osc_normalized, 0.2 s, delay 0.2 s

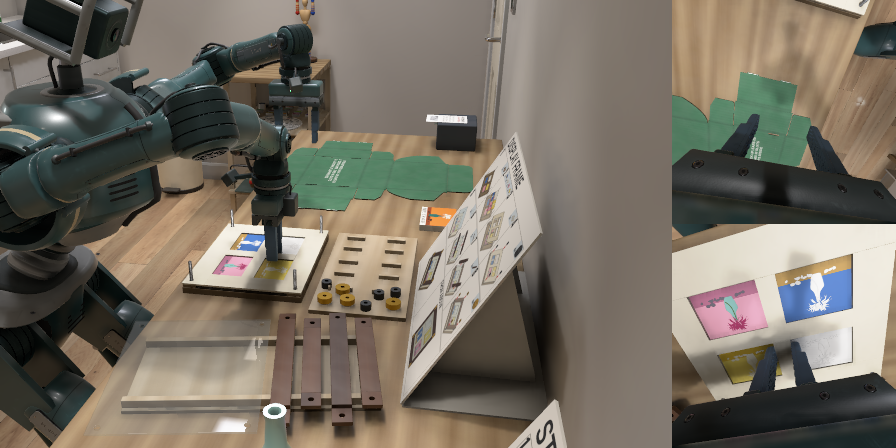R 352 56 30, 0 0 -100, 0 100 0, 21. L 327 377 156, 0 0 -100, -100 0 0, 67. Base. Camera 660 -1060 588, -16 90 -40, 99 17 0

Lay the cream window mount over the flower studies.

[-0.003, 0.000, 0.000, 0.000, 0.000, 0.000, 0.34, 0.000, 0.000, 0.000, 0.000, 0.000, 0.000, -0.22, 0.000, 0.000, 0.000]
